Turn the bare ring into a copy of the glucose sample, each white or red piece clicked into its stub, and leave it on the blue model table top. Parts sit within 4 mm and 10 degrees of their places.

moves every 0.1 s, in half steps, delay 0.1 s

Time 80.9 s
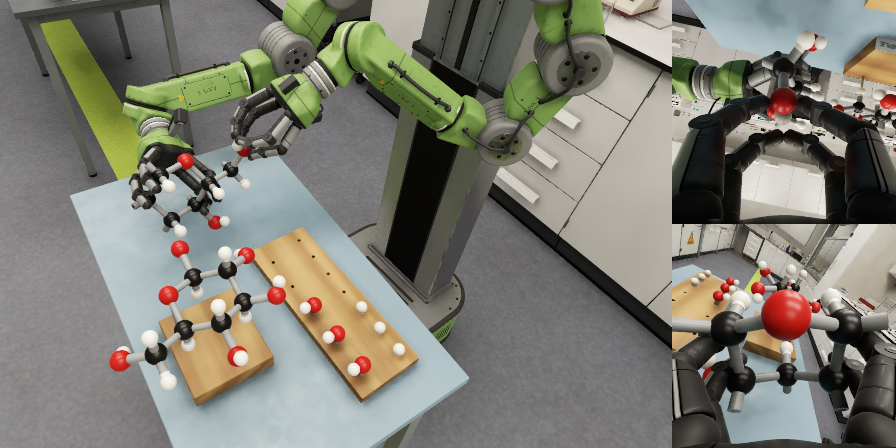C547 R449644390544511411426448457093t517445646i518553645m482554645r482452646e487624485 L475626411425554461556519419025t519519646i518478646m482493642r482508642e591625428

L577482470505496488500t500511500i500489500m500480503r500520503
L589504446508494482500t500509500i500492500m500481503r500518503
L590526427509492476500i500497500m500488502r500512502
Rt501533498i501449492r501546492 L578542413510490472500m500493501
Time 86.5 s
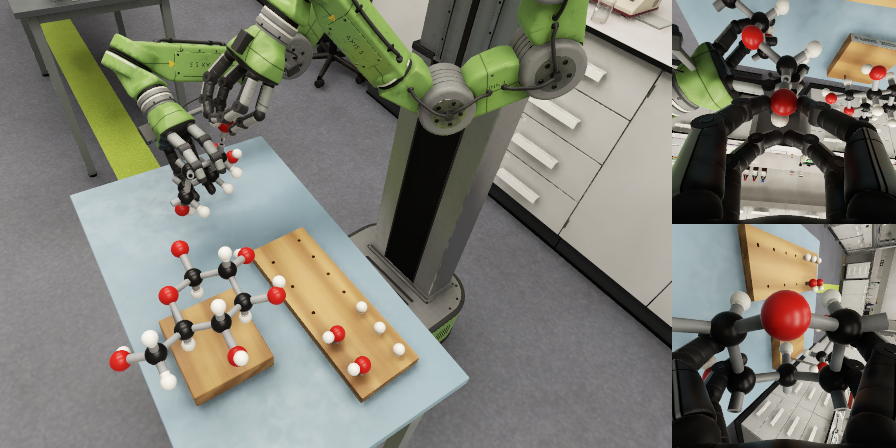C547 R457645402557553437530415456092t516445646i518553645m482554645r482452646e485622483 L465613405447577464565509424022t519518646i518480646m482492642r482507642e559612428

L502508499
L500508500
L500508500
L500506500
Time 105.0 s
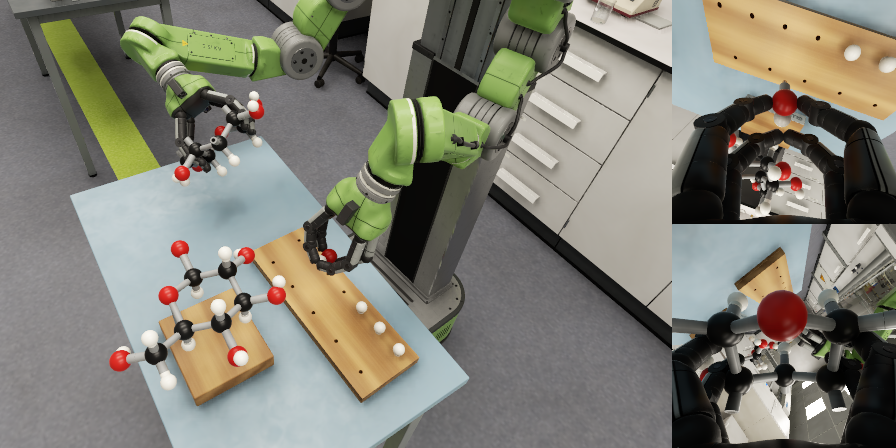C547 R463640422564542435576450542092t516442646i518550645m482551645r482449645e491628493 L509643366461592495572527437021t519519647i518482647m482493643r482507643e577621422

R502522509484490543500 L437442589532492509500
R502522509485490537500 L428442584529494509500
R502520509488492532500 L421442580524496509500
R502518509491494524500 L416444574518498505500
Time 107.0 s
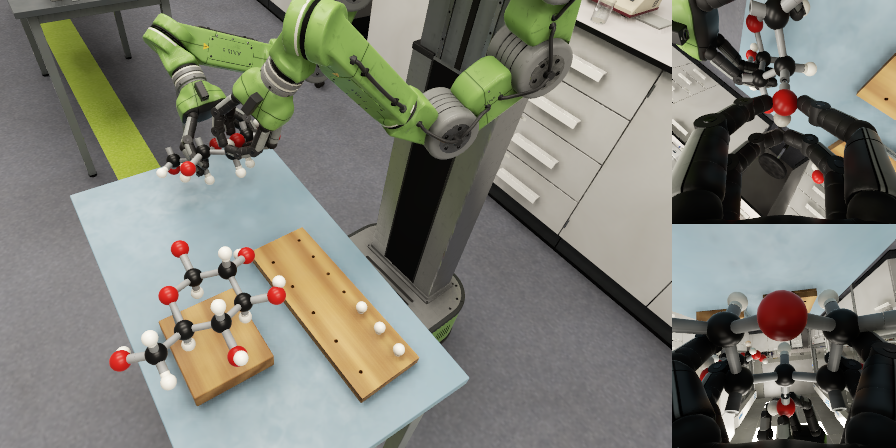C547 R462648425550555433583492556092t516442646i518550645m482551645r482449645e500631497 L470626407449585512573550453021t519519647i518482647m482493643r482507643e559619420

L500504503
L501504504
hold
hold
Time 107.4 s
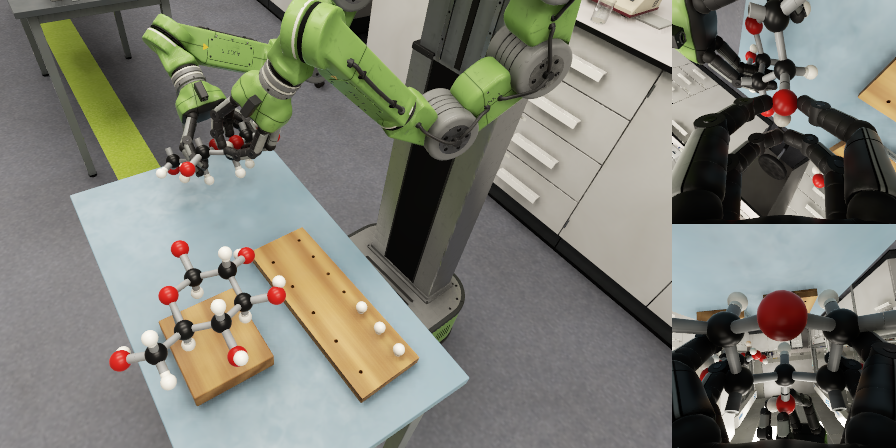C547 R462649425550555433583492556092t516442646i518550645m482551645r482449645e500631497 L469627408449585512573550453021t519519647i518482647m482493643r482507643e559619421

hold
L501502502t500482492i500526488m500512494r500488494
L501506504t499472485i500539477m500526484r500475484
L500508506t499467481i500545471m500530479r500470479
L499510508t500467481i500546470m500531479r500470479
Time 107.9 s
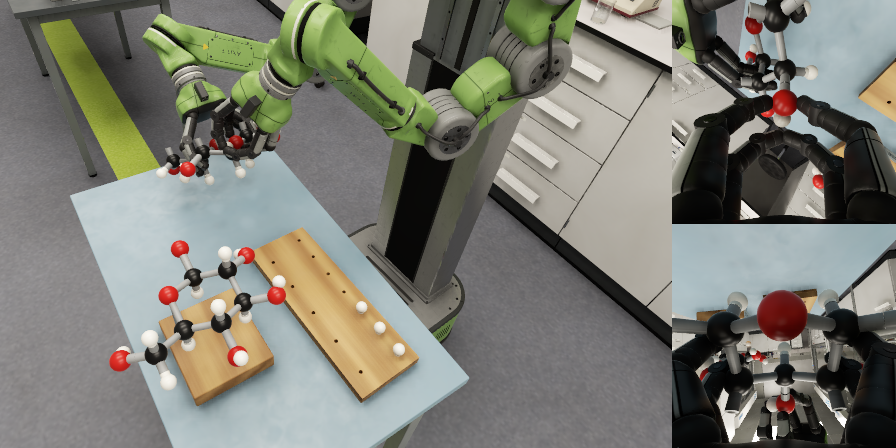C547 R462649425550555433583492556092t516442646i518550645m482551645r482449645e500631497 L469628408449585511573550453020t519518646i518482647m482494642r482505642e560620421

L498514510m500530479
L496516511
L498518513
L498518513
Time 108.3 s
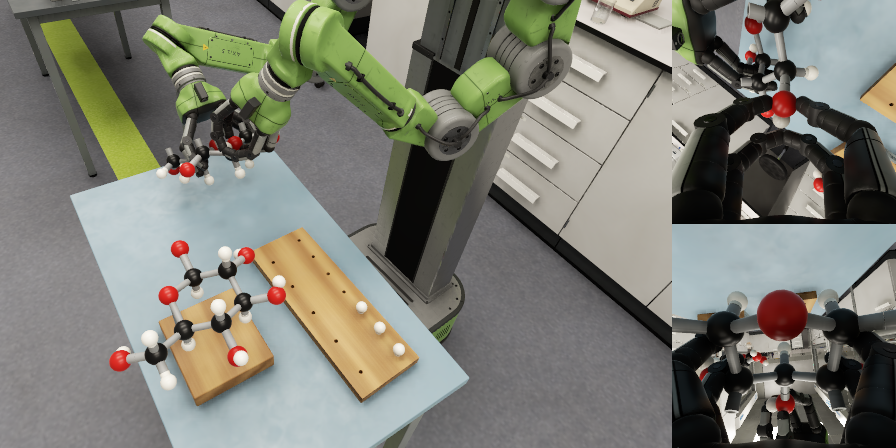C547 R462650426550556433583492555092t517442646i518550645m482551645r482449645e500631497 L468629409449585511573550453019t518517645i518482646m482495641r482505641e560620421

hold
hold
L499514508
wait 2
L501508504
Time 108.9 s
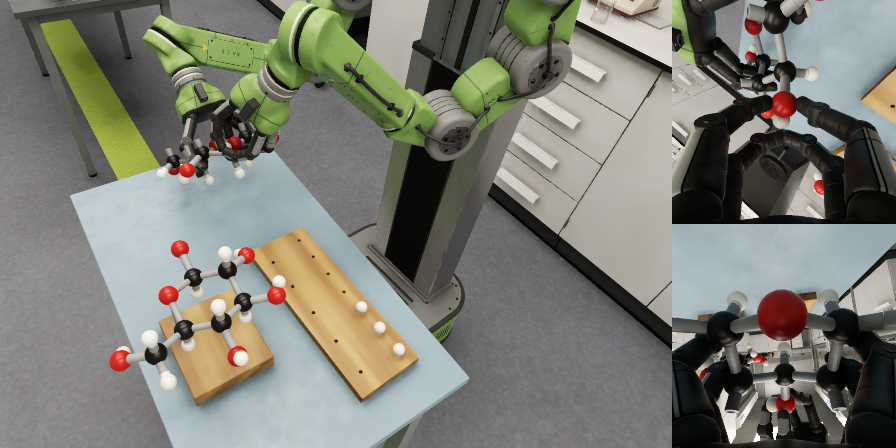C547 R462650426550555433583492555092t517442646i518550645m482551645r482449645e500632497 L468629409449585512573550453019t518517645i518482646m482495641r482505641e560620421

L503500500
L506496498
L505492496
L505490496
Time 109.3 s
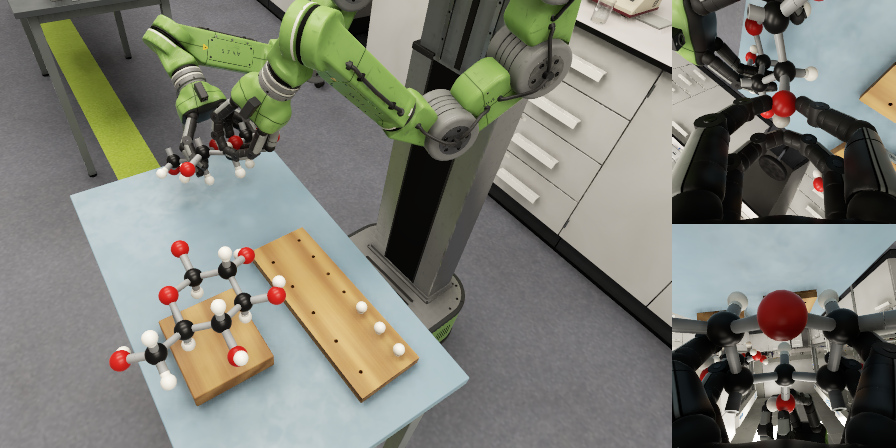C547 R462649425550555433583492556092t517442646i518550645m482551645r482449645e500631497 L469628408449585512573550453019t519517645i518482646m482495641r482505641e560620421

L505492496
L505494496t500470485i500544473m500527482r500473482
Lt500471485i500543474m500527483r500473483
Lt500468482i500546469m500530479r500470479
hold
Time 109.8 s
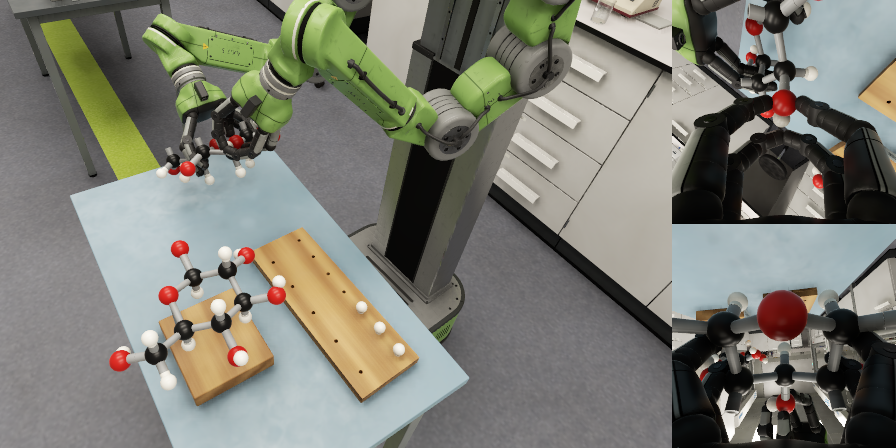C547 R462648425550555433583492556092t516442646i518550645m482551645r482449645e500631497 L469627408449585512573550453019t519517646i518482647m482495642r482505642e559620421

Lt500475488i500537480m500524485r500476485
L503496500t500491497i500514495m500509496r500491496
L501498502t500501500i500499500m500500501r500501500
Lt500501500i500499500m500499500r500501500
L503494497t500501500i500498500m500499500r500501500
L509482489t500501499m500498499r500501499
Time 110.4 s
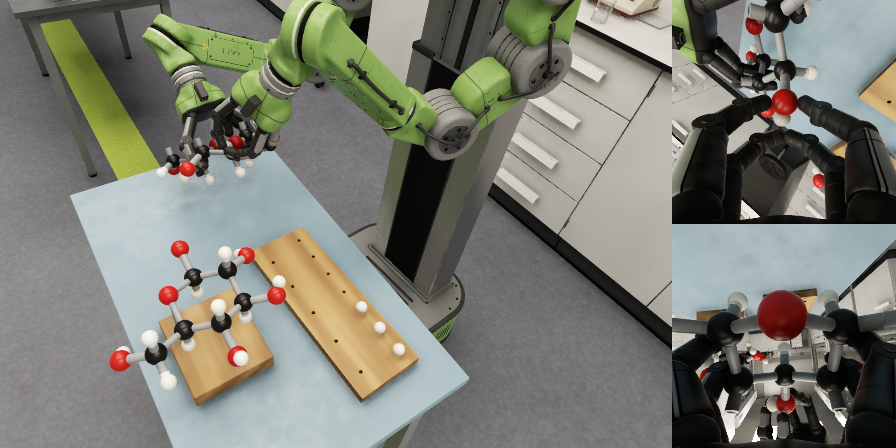C547 R462649425550555433583492556092t516442646i518550645m482551645r482449645e500631497 L469627408449585512573550453024t519520646i518480647m482493643r482507643e559620421

L518472479497504500500t500505500i500495500m500492501r500507501
L534478460492510499500t500508500i500492499m500485502r500515502
Re500500497 L546492441487516498500t500506501i500493500m500484504r500516504e519482489
L559506425480526496500i500496500m500488503r500513503
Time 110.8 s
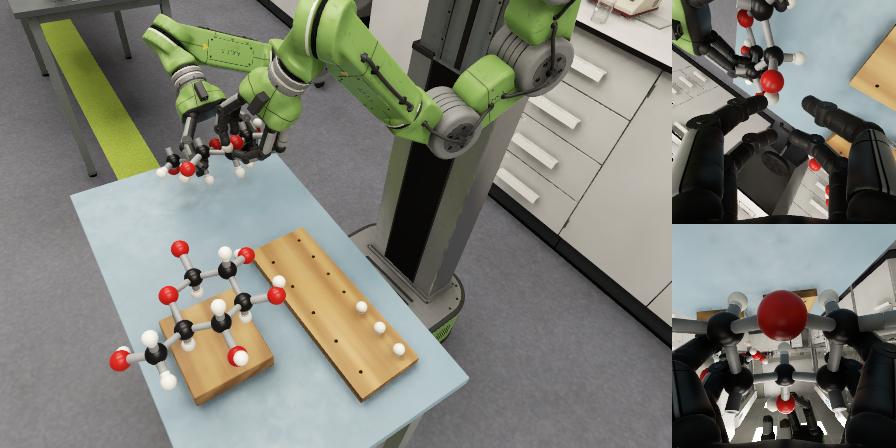C547 R462649425550555433583492556092t516442646i518550645m482551645r482449645e500631497 L474623401450586511570548447035t519526646i518475647m482483644r482516644e560617419

L565516414475534493500m500493502r500508502
L568524411471542491500m500496501
L571530411470548489500
L574534414468552488500
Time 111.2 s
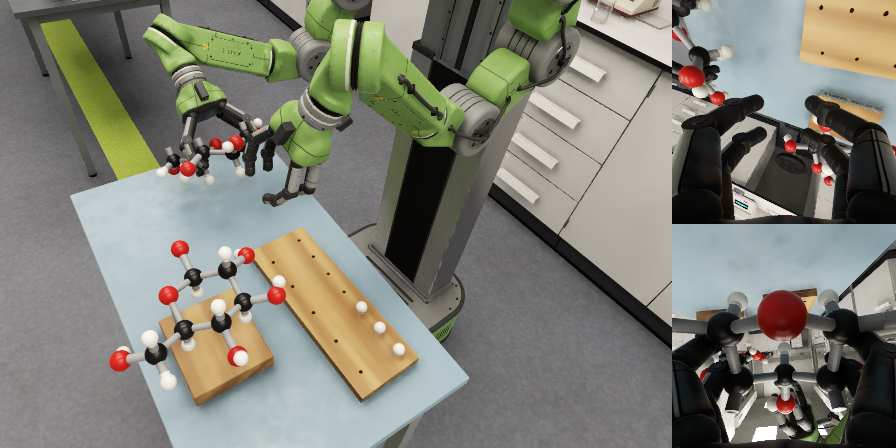C547 R462649425550555433583492556092t516442646i518550645m482551645r482449645e500631497 L489627382457590507554532422039t519527647i518473647m482474647r482526646e566614417

L576538420470556487500m500499500r500501500
L579540423471558485500
L580542425474560483500
L583544428477560483500
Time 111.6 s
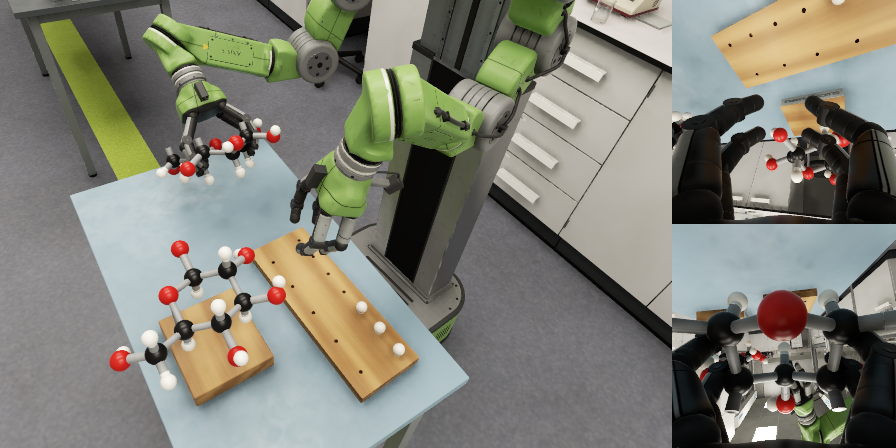C547 R462648425550555433583492556092t516442646i518550645m482551645r482449645e500631497 L506635364468595504517510402039t519527647i518473647m482473647r482527646e570610415

L584546432481560485500
L585548433487556485500
L588550436490554485500
L586552441491550487500
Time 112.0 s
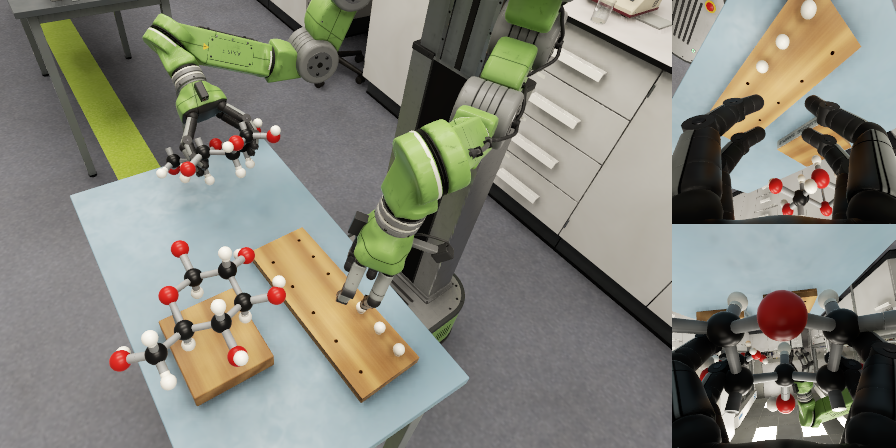C547 R462649425550555433583492556092t516442646i518550645m482551645r482449645e500631497 L525646349481598505473500404039t519527647i518473647m482473647r482527646e572606412

L583554446494544490500
L572554455495536491500
L559552467496526493500
L538548480499516496500
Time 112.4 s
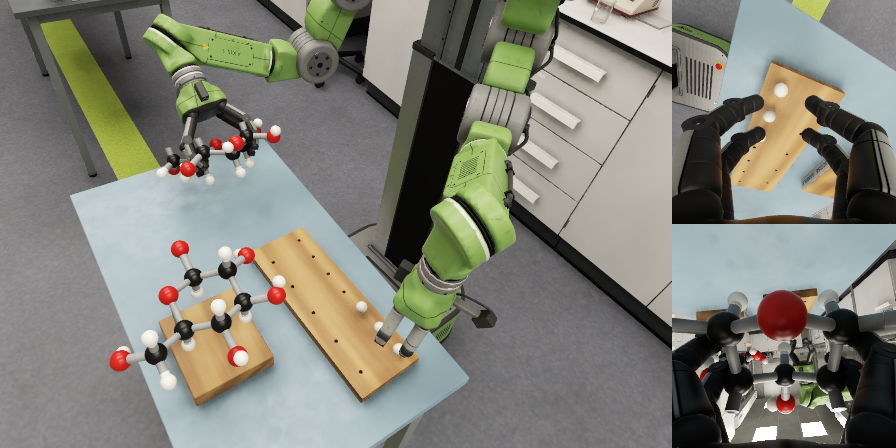C547 R462648425550555433583492556092t516442646i518550645m482551645r482449645e500631497 L542658339490599506445500416039t519527647i518473647m482473647r482527646e574606407

L519540491499510498500e502508496
L507522499e501504502
L501506502e500502503
Le498502501
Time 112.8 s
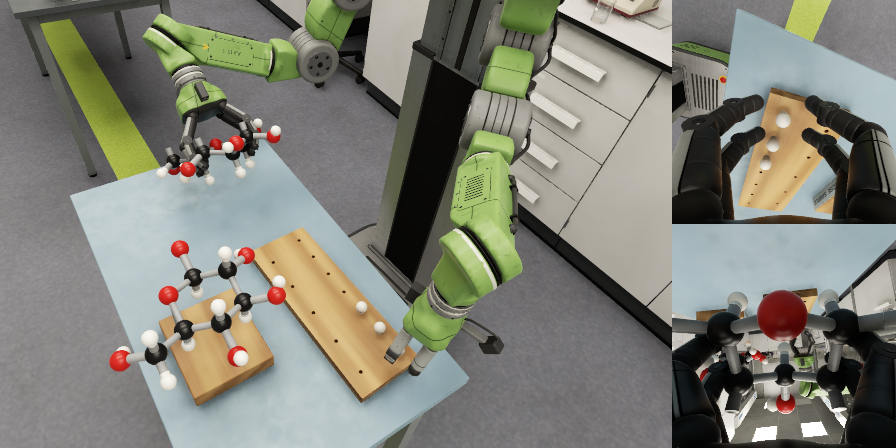C547 R462649425550555433583492556092t516442646i518550645m482551645r482449645e500631497 L546665337491599507440500420039t519527647i518473647m482473647r482527646e575608406

hold
L501502502499500498500t499497500i500503500m500503500r500498500
L501522504t499491500i500509500m500509500r500492500
L500540506t500487500i500512500m500513500r500488500
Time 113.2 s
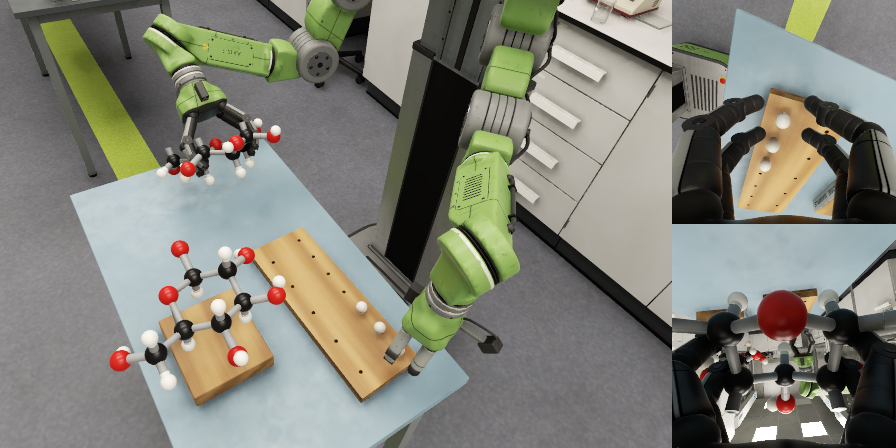C547 R462648425550555433583492556092t516442646i518550645m482551645r482449645e500631497 L546666337492599506440500420036t518525647i518474647m482474647r482527646e575608406

L500532503t500487500i500512500m500513500r500488500
L501512502t500494500i500506500m500506500r500490500
Lt500496500i500506500r500498500
Lt500498498i500504498m500506497r500496498
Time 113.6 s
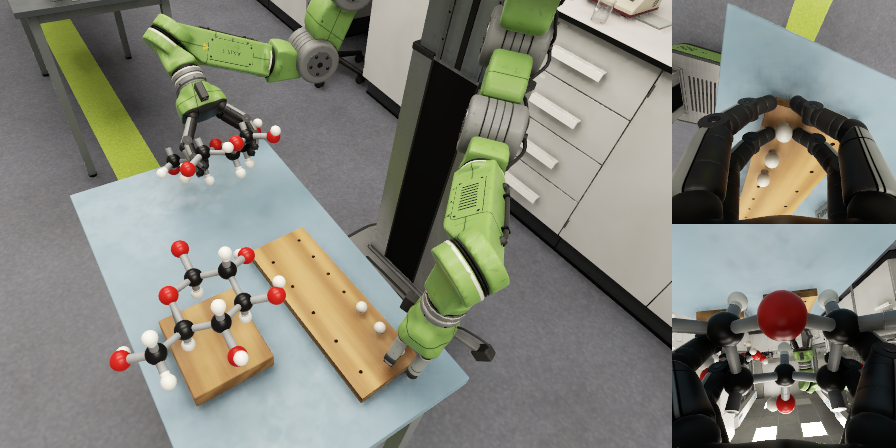C547 R462649425550555433583492556092t516442646i518550645m482551645r482449645e500631497 L545671337492599506440500420011t518512647i518486647m482484648r482516647e575610406

L501500502t500495497i500507496m500511495r500492496
Lt500496498i500506497m500510496
Lr500491497
Li500501500m500509497
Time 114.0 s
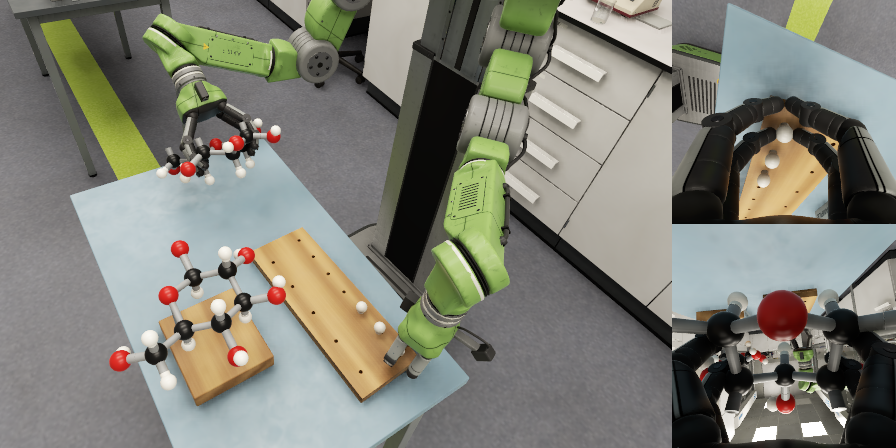C547 R462649425550555433583492556092t516442646i518550645m482551645r482449645e500631497 L545671337492599506440500420000t518508644i518492644m482485646r482517646e575610406

hold
R497502503503496503500 L501494502
R490506504505494506500 L501490502
R487510503508490512500 L500478503
R489512502510488515500 L497464505
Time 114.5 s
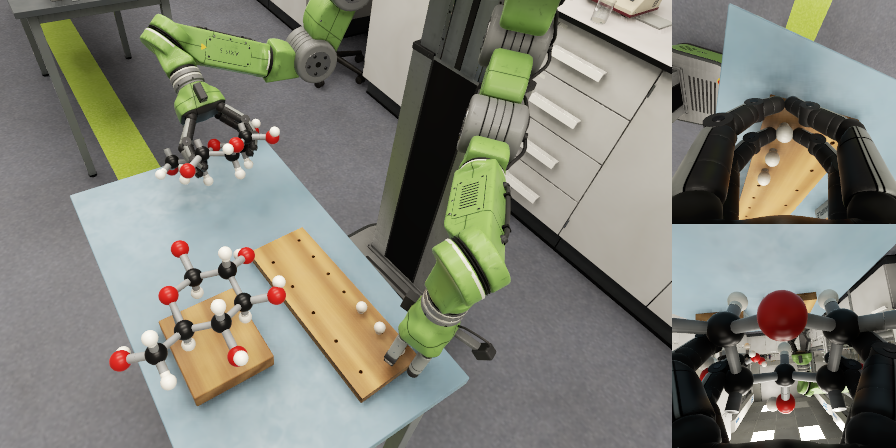C547 R461649425550558436581493558092t516442646i518550645m482551645r482449645e498631496 L545670337492599506440500420000t518508645i518493644m482485646r482517646e575610406

R490516504513486518500 L485452516
R491518505514484519500 L467446532
R494520505517482522500 L445446553
R495522504520480525500 L430448569
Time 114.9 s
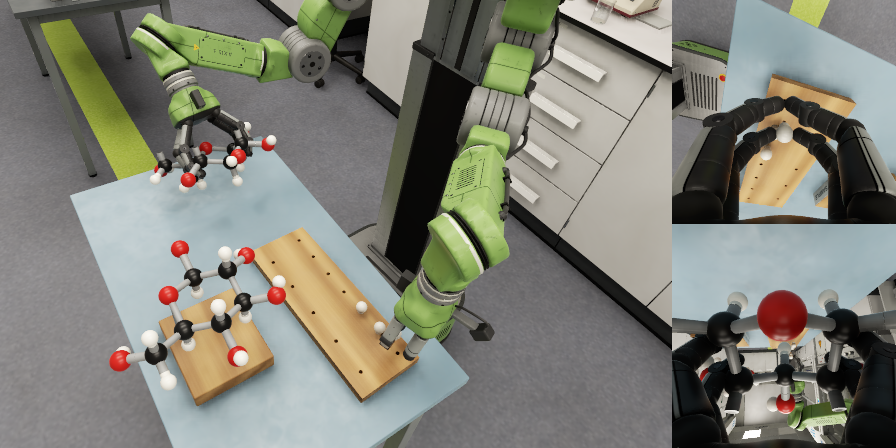C547 R459654426549569447575497566092t516442646i518550645m482551645r482449645e495629493 L541661340492599506440500420000t518508645i518493644m482485646r482517646e574607409

R497522503520478525500 L422456578503502500500
R497522503520478525500 L419462587
R498522501518480524500 L420466591
R500520503516482521500 L422470593504500502500
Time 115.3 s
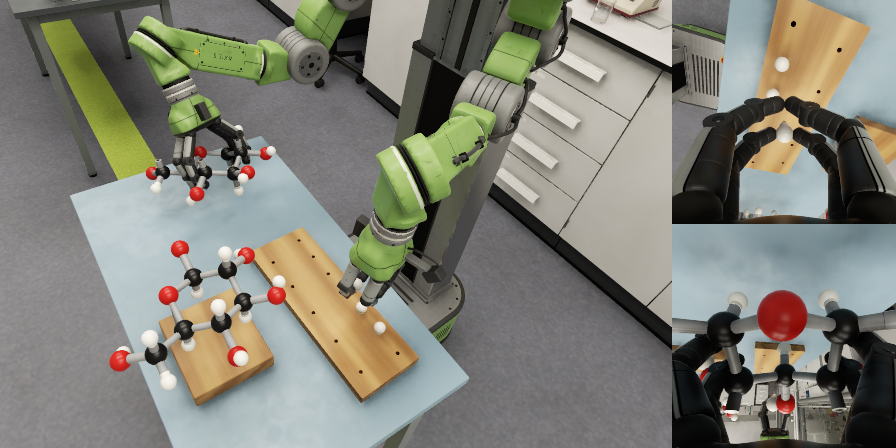C547 R457660427541584465564500577092t516442646i518550645m482551645r482449645e494628489 L524651357492600506439500421000t518508645i518493644m482485646r482517646e573605415

R500518503513484518500 L423472594
R500518503512488516500 L425474597e485490513
R501516502509490513500 L428478600504502502500
R501514502506492510500 L429480602
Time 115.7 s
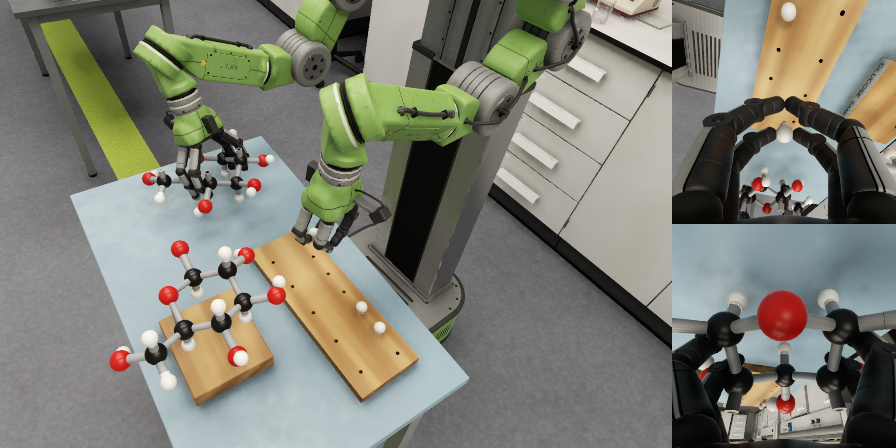C547 R457665427532592479554500584092t516442646i518550645m482551645r482449645e495628486 L507645377492599507439500420000t518508645i518493644m482485646r482517646e570604419

R500512500 L429482602
R501512502 L432484605503500503500
R501508502 L435486608
R501504502 L436490606504500502500
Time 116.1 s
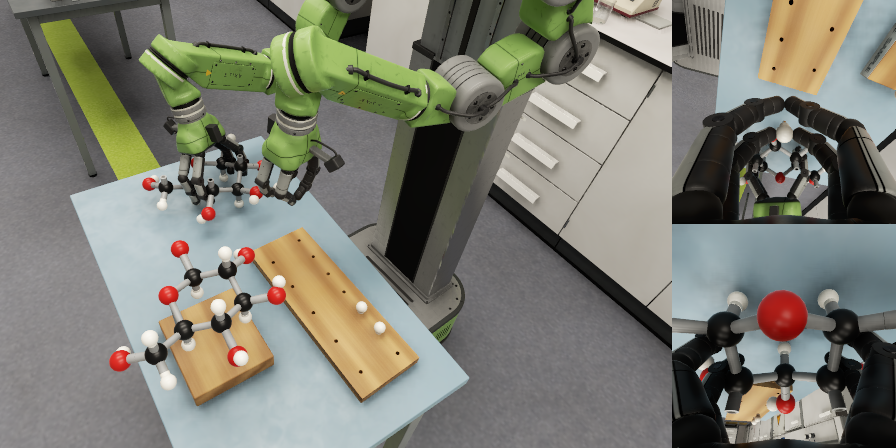C547 R457669427529594483551500586092t516442646i518550645m482551645r482449645e496629485 L491641399491599508439501421000t518508645i518493644m482485646r482517646e564604421

L439496606
L443502605
L450514594
L458526577503500503500
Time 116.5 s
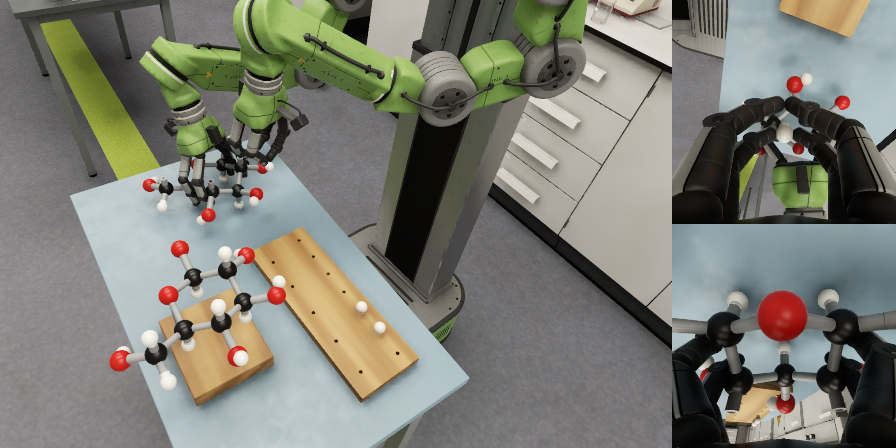C547 R457669427529594483551500586092t516442646i518550645m482551645r482449645e496629485 L476641424491599509439502421000t518508645i518493644m482485646r482517646e552605426

L476536545
L490538516
L500526503
L500508500
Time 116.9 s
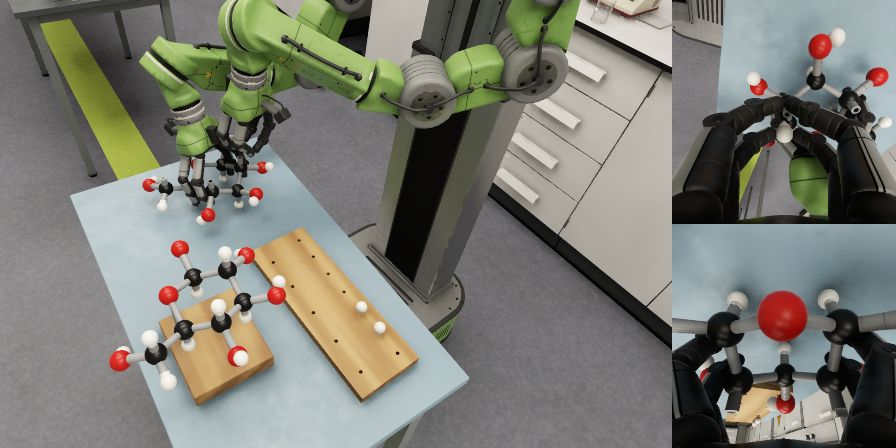C547 R456669427529594483551500586092t516442646i518550645m482551645r482449645e496629485 L471648432491599510439502421000t518508645i518493644m482485646r482517646e550609428

hold
hold
L500498500496500493500
L500496500492500485500
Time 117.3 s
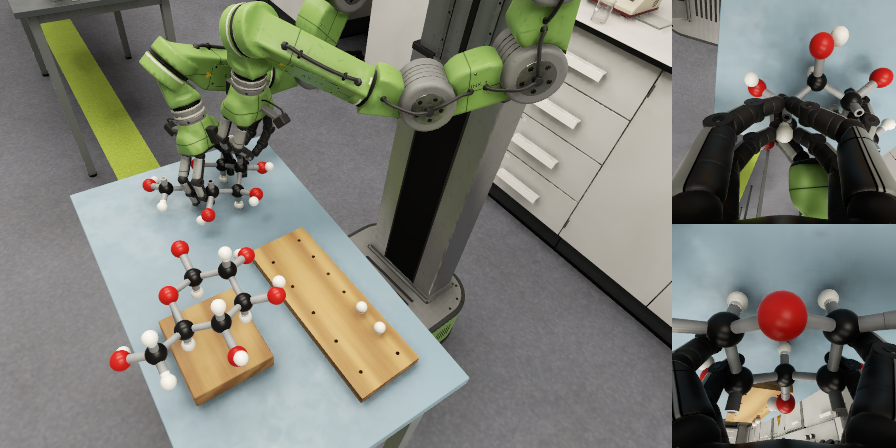C547 R456669427529594483551500586092t516442646i518550645m482551645r482449645e496629485 L470649432490599510439502421000t518508645i518493644m482485646r482517646e550610428

L498494501491502481500
L498496501493500483500
L498498501495500491500
L502504499497500497500
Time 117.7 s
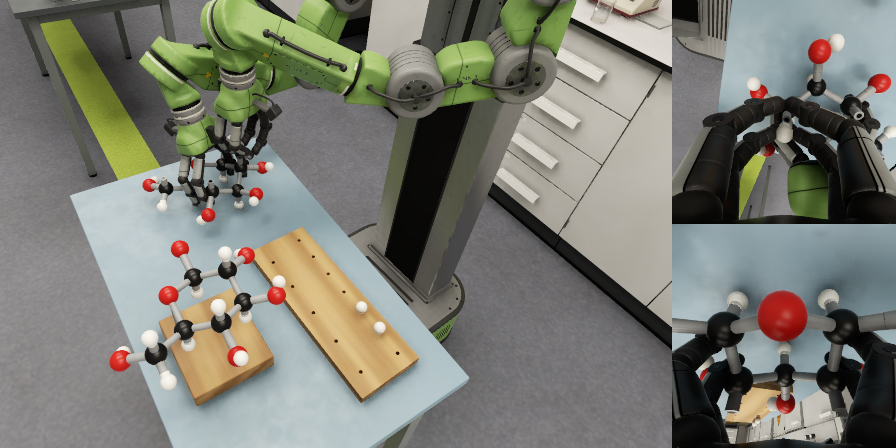C547 R456669427529594483551500586092t516442646i518550645m482551645r482449645e496629485 L470648432503600505439505421000t518508645i518493644m482485646r482517646e543604429

L503508500
L503508500
L502506499
L502508499
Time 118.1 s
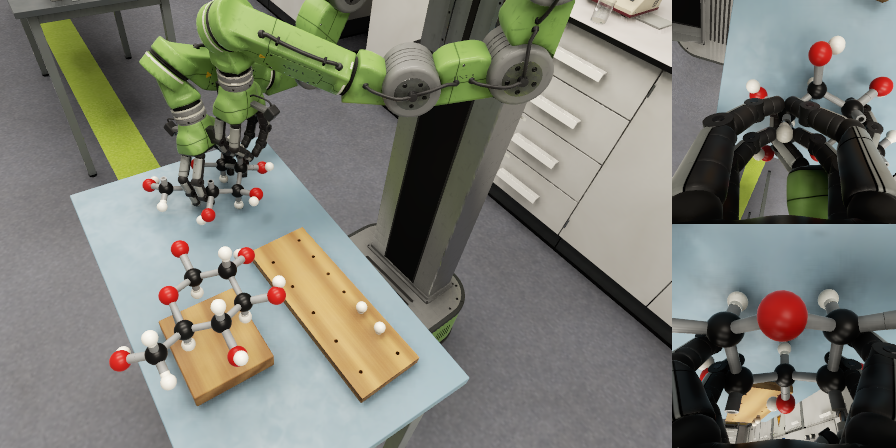C547 R457669427529594483551500586092t516442646i518550645m482551645r482449645e496629485 L470650432504600504439506421000t518508645i518493644m482485646r482517646e543604429

L503510500
L503510500
Lt500498500i500502500m500508498r500492498
hold
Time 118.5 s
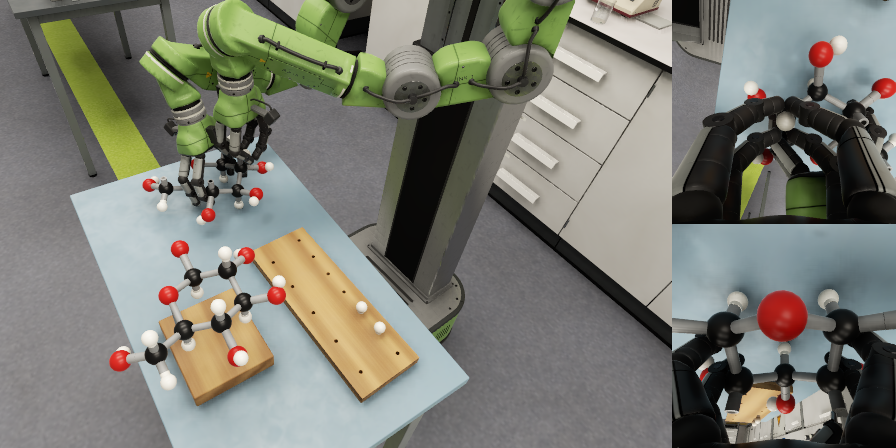C547 R457669427529594483551500586092t516442646i518550645m482551645r482449645e496629485 L470652432504600504439506421000t518508645i518493644m482492644r482510644e543605429

Lt500504502i500496503m500495503r500503503
Li500496502r500503502
hold
hold
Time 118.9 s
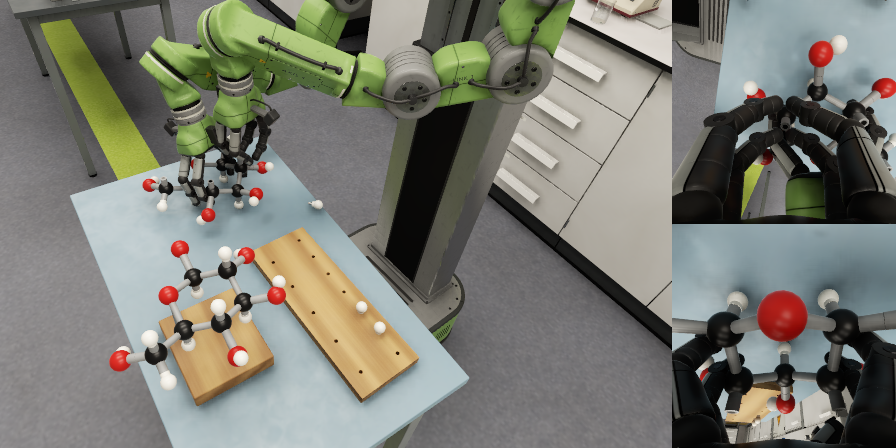C547 R457669427529594483551500586092t516442646i518550645m482551645r482449645e496629485 L470652432504600504439505421004t518510646i518490646m482491646r482510646e543605429

hold
hold
hold
Rt502536499i499452492m499452493r499548493
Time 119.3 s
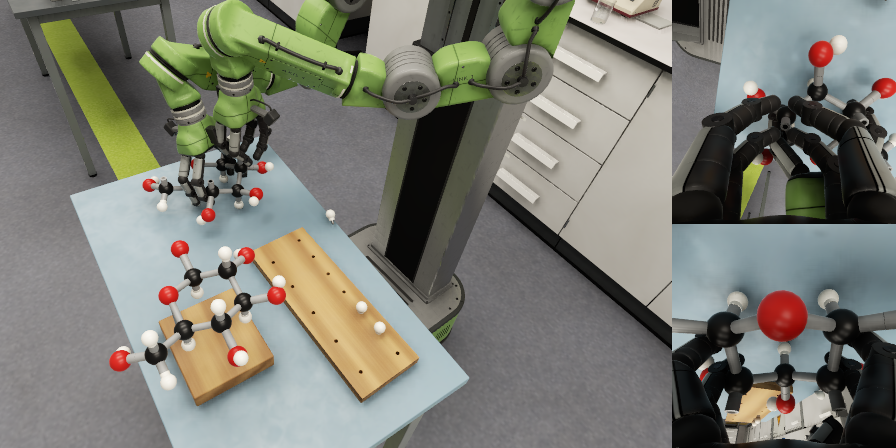C547 R457669427529594483551500586092t516442646i518550645m482551645r482449645e496629485 L470652432504600504439505421006t518511647i518489646m482489647r482511646e543605429

hold
hold
L502482499t500503500i500496500m500496500r500503500
L503464495t500509500i500491500m500491500r500509500
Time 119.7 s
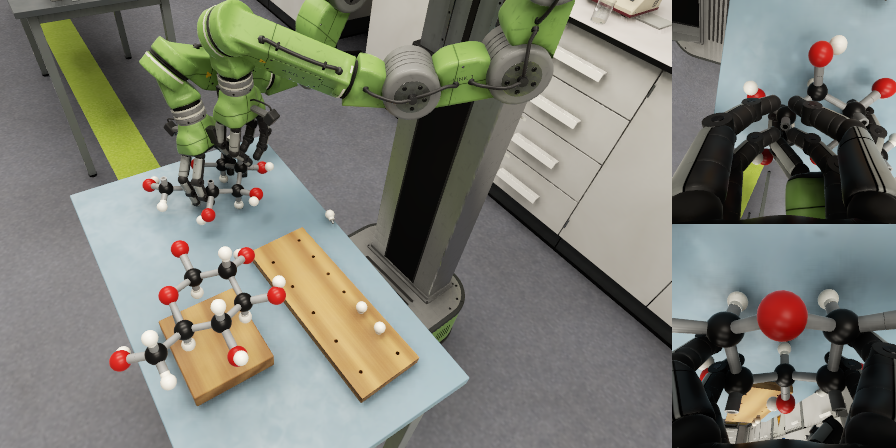C547 R457669427529594483551500586092t516442646i518550645m482551645r482449645e496629485 L470652432504600504439505421006t518511647i518489646m482489647r482511646e543605429

L509464471500502500500t500512500i500488500m500488500r500512500
L518474447500506500500
L548498442498512501500
L577522448498520501500
